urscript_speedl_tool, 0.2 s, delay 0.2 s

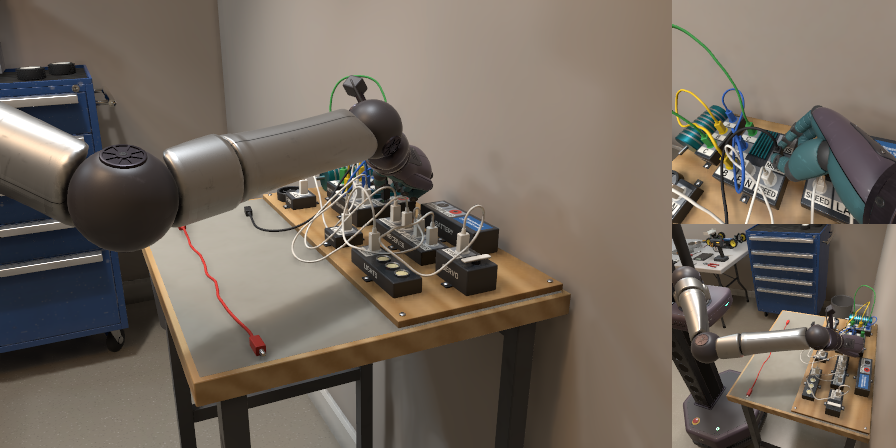R 80 302 1003, -30 72 62, 89 -2 45, 2, tips 19 36 124, 16 60 127, 6 45 63, -11 43 56, -22 42 51. Base. Camera 1190, -1 34 94, 100 2 0

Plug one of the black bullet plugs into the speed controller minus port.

speedl(in_tool([0.000, 0.000, 0.000, 0.00, 0.00, 0.00]), a=5)
rq_move(229)
set_thumb([-0.008, -0.003, 0.002])
set_index([-0.001, 0.006, 0.000])
set_middle([0.000, -0.002, 0.019])
set_ring([0.001, -0.005, 0.021])
set_little([-0.001, -0.003, 0.007])
set_base([0.000, 0.000, 0.00])
